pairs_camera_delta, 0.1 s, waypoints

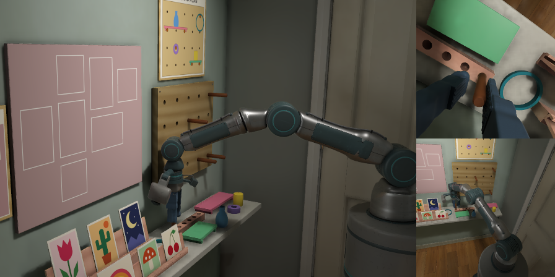R -123 278 1628, -2 98 20, -20 19 -96, 27. Base. Camera 665, 2 -98 -19

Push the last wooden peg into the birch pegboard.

position x=+0 y=-1 z=+0 rotation rx=-0.1 ry=-0.1 rz=+0.4 grip=-27 | base forward=+0 left=+0 turn_left=+0.0
